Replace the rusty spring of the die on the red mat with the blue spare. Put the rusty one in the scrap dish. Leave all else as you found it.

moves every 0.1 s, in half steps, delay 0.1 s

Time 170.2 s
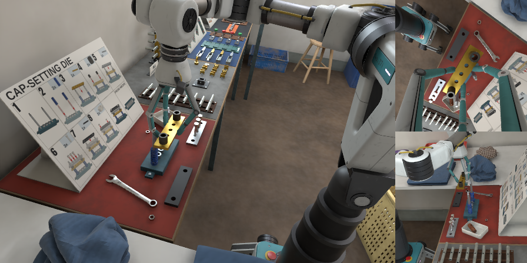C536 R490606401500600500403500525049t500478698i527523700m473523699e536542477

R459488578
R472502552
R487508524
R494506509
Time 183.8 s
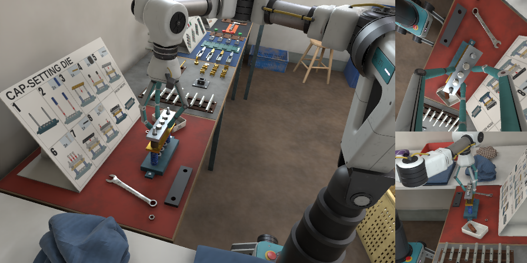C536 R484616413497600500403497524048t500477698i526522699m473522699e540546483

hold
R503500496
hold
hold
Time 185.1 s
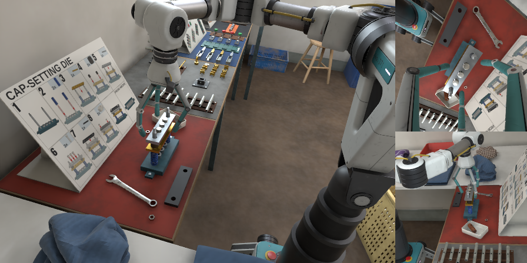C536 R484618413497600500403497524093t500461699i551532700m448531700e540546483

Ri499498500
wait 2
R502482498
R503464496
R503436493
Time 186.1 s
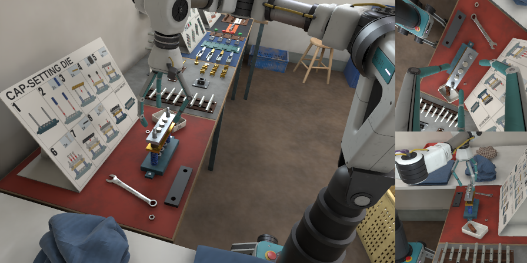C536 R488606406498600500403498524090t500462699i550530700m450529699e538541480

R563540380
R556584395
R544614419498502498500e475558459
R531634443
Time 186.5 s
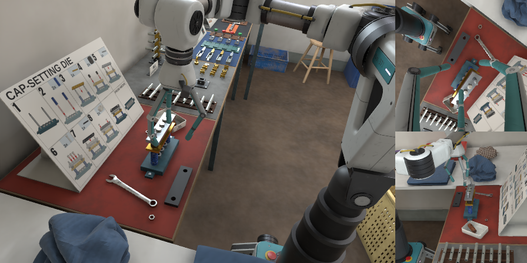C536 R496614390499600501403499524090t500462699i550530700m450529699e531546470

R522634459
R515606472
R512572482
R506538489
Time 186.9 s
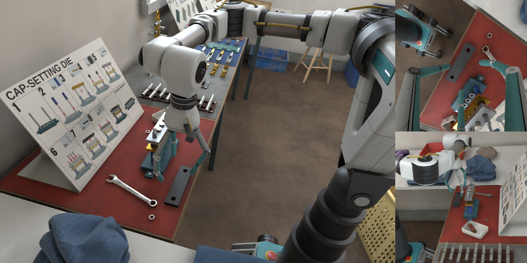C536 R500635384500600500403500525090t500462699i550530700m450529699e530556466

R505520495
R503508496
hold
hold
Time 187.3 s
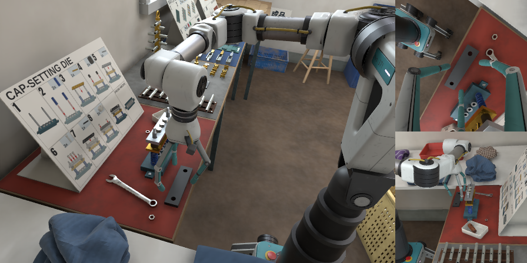C536 R500639383500600500403500524090t500462699i550530700m450529699e530558466

hold
hold
R500512498
R500524498
R500532498
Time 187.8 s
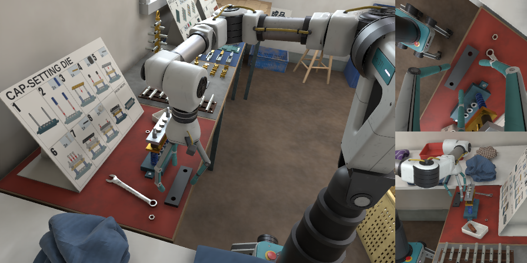C536 R500641383500600500403500524090t500462699i550530700m450529699e530558466

R500528498
R502522498
R502514498
hold
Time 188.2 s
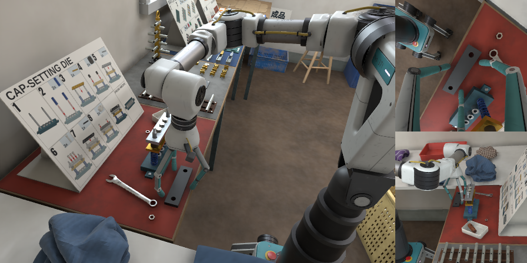C536 R500645383500600500403500524090t500462699i550530700m450529699e530561466

hold
Ri500499500
R500500498500500498500m499500501
hold
Ri500498500
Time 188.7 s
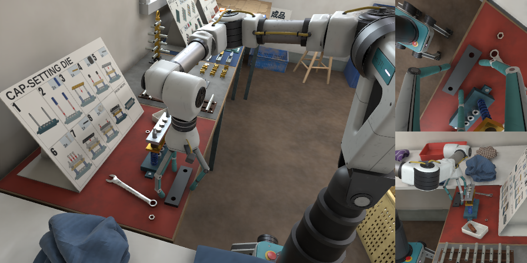C536 R500645383500600500403500524090t500462699i550529699m450529700e530561465

Ri500499500
R502500498i500501500m499500500
R502498498
R502496498i499502500
Rm499500499
hold
Ri500499500
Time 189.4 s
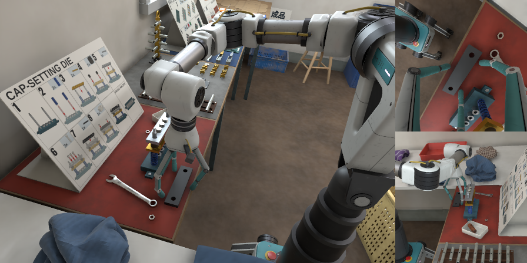C536 R500645383501600500403501524090t500462699i550530699m449529699e530561465

Rm501500500
hold
Rt500514500i489493500m511494501
Rt500517500i480488501m519489501
Rt500527493i476486497m525486497
Rt500527492i476486496m524486496
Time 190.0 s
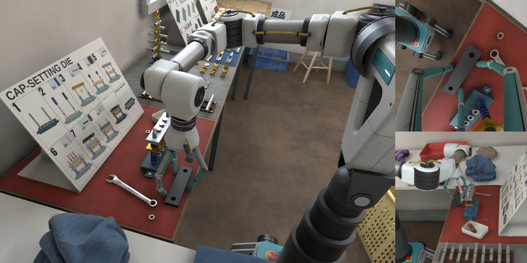C536 R500645383501600500403501524061t500474700i536522700m463522700e530561465

Rt500527491i478484494m523484494
Rt500527491i481479494m520480494
Ri486478494m515479494
Ri488479495m511480495
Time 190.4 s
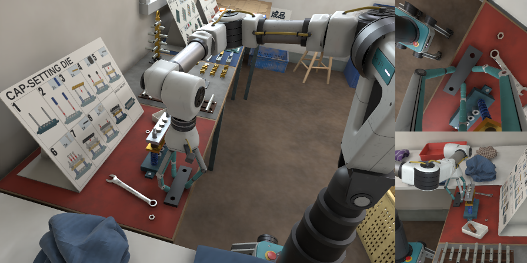C536 R500645383501600500403501524048t500477698i527522699m474522698e530561465

Ri489479496m510481496
Rt500527490i490480496m509481496
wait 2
R501488496
R500476498
R500456500
R497436507
R490406519
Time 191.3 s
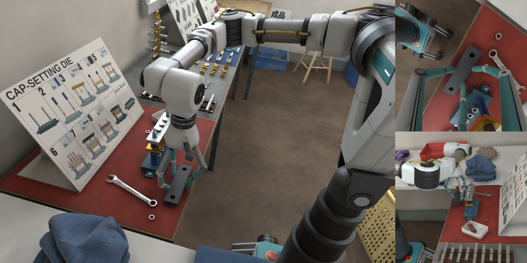C536 R500641383500600500403500524048t500477698i527522699m474522698e530558466

R485382528
R478362539
R475360546
R465376567
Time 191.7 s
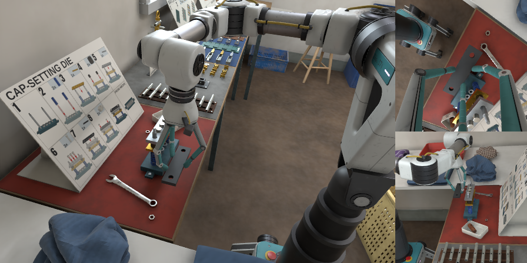C536 R497623388500600500403500524048t500477698i527522699m474522698e532548471

R453400587
R444428603
R444450605
R456472581
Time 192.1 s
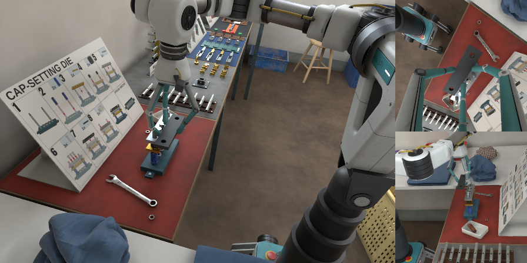C536 R489607403501600500403501524048t500477698i527522699m474522698e537541479

R472490552
R487500524
R494502509
hold
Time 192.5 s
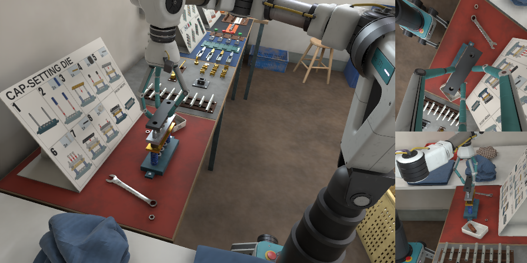C536 R484606412501600500403501524048t500477698i527522699m474522698e539541481

R500496500
hold
hold
R500496498
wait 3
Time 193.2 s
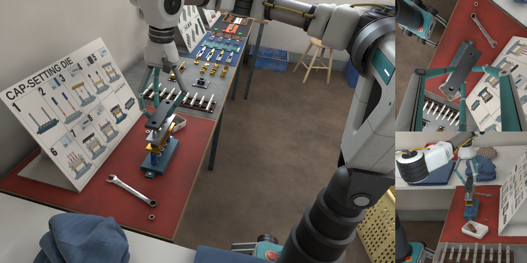C536 R484606413501600500403501524048t500477698i527522699m474522698e539541481

R507500497499500504500
R509504498499500506500
R509512498499500506500
R505516497
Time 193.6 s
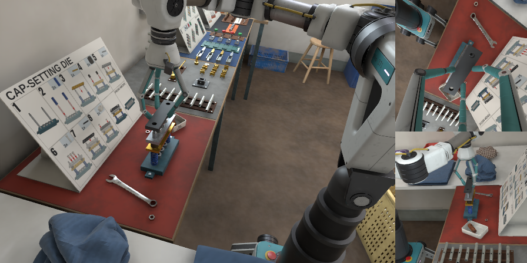C536 R484607413498600499403498524048t500477698i527522699m474522698e540542483

R503520496
R503520496
R502516498
R502512498
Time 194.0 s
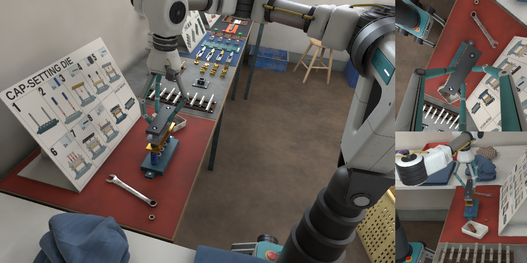C536 R484611413498600499403498524048t500477698i527522699m474522698e540544483

R500508498
hold
hold
R503496496
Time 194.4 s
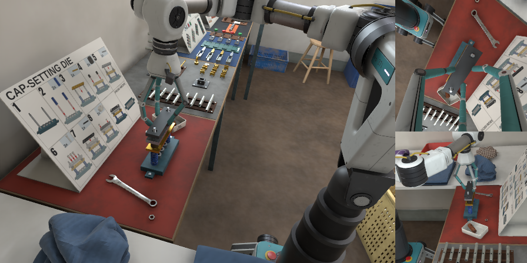C536 R484613413498600499403498524048t500477698i527522699m474522698e540544483

hold
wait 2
Rt500494499i512507500m488507500
Rt500482500i524514501m477513501
Rt500481501i525514501m475514501
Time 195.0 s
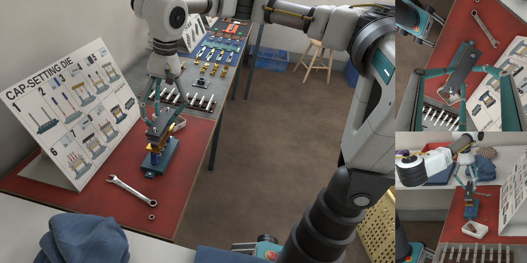C536 R484613412498600499403498524068t500471697i537527699m463527699e540544483

R502500498t500484501i522512499m476512499
Rt500499501i505499499m493500499
Rt500504501i498494500m502494500
Ri495493501m506493501
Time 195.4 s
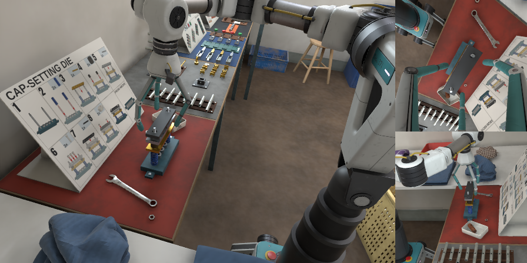C536 R484613413498600499403498524099t500460699i554534699m446534699e540544483

Rm504496501
Rt500501500i498498500m502498500
Ri499499500
Rm500499500
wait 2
R500480498t500501485i496497500m505497500
R500466500502506500500t500507470i491494500m510494500
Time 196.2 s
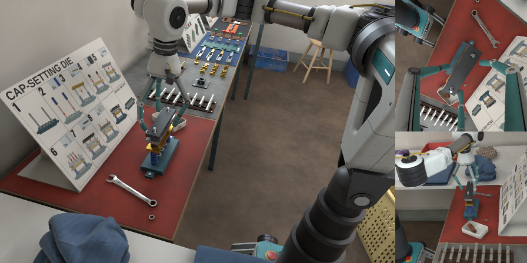C536 R484613413498600499403498524090t500462699i550529700m450529699e540544483

R494462511500526500500t500508472i490494500m511494500
R487472524500554500500t500510484i490494497m511494495
R477484545498588498500t500510496i490494486m510494484e515490517
R471490558498614498500t500506499i490494477m510494474
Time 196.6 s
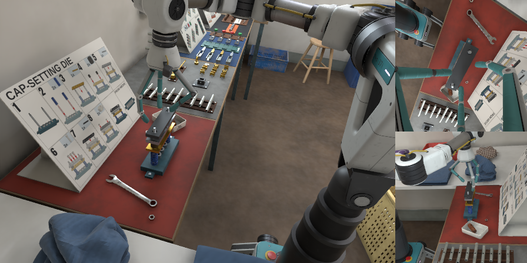C536 R483608415498600500409498541061t500474668i537522698m464521696e541542484

R467494565498630498500t500505500i490494473m509494475
R465502567498634498500t500503500i491495482m509495485
R465530567498634498500t500503500i491495492m509495494
R465564565500630498500i492496498m506497499
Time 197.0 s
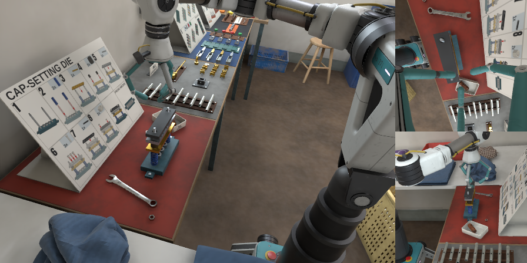C536 R477608426499600499460500592035t500481668i523513668m477513668e544542487

R470604562500622498500i495497500m505497500
R473630556502612500500t500502499i498499499m502499499
R477644549502598500500t500506497i495497497m506496497
R480638539502582500500t500499500i499499500m501499500
